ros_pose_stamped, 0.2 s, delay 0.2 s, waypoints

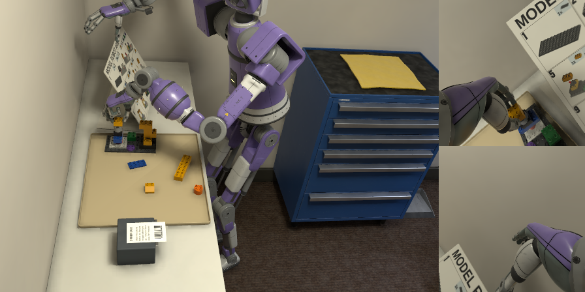R 476 -274 1206, 39 0 -92, 92 0 39, 96, tips 15 -12 123, 21 106 124, 4 106 125, -13 107 122. L 501 -30 987, 0 0 -100, -89 46 0, 27, tips 14 -27 124, 24 -70 125, 6 -68 125, -10 -43 56. Base. Camera 905 1318 1990, -42 -66 -62, -88 46 11
right_pose: {position: {x: 0.4755, y: -0.2745, z: 1.2064}, orientation: {x: 0.693, y: 0.692, z: 0.144, w: 0.140}}
right_gripper: {position: 0.0960}
right_thumb: {thumb_x: 0.0149, thumb_y: -0.0121, thumb_z: 0.1231}
right_index: {index_x: 0.0211, index_y: 0.1057, index_z: 0.1242}
right_middle: {middle_x: 0.0039, middle_y: 0.1063, middle_z: 0.1253}
right_ring: {ring_x: -0.0126, ring_y: 0.1067, ring_z: 0.1216}
left_pose: {position: {x: 0.5014, y: -0.0303, z: 0.9873}, orientation: {x: -0.520, y: 0.854, z: 0.001, w: 0.002}}
left_gripper: {position: 0.0272}
left_thumb: {thumb_x: 0.0144, thumb_y: -0.0266, thumb_z: 0.1245}
left_index: {index_x: 0.0237, index_y: -0.0696, index_z: 0.1253}
left_middle: {middle_x: 0.0056, middle_y: -0.0680, middle_z: 0.1249}
left_ring: {ring_x: -0.0102, ring_y: -0.0427, ring_z: 0.0560}
base: {forward: 0.0000, left: 0.0000, turn_left: 0.000}

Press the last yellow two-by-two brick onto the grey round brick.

right_pose: {position: {x: 0.4754, y: -0.2747, z: 1.2065}, orientation: {x: 0.693, y: 0.694, z: 0.137, w: 0.138}}
right_thumb: {thumb_x: 0.0149, thumb_y: -0.0120, thumb_z: 0.1231}
left_pose: {position: {x: 0.5037, y: -0.0316, z: 0.9798}, orientation: {x: -0.524, y: 0.852, z: -0.002, w: 0.000}}
left_gripper: {position: 0.0134}
left_thumb: {thumb_x: 0.0146, thumb_y: -0.0390, thumb_z: 0.1217}
left_index: {index_x: 0.0229, index_y: -0.0652, index_z: 0.1235}
left_middle: {middle_x: 0.0055, middle_y: -0.0600, middle_z: 0.1223}
left_ring: {ring_x: -0.0102, ring_y: -0.0417, ring_z: 0.0564}
base: {forward: -0.0001, left: 0.0002, turn_left: 0.000}
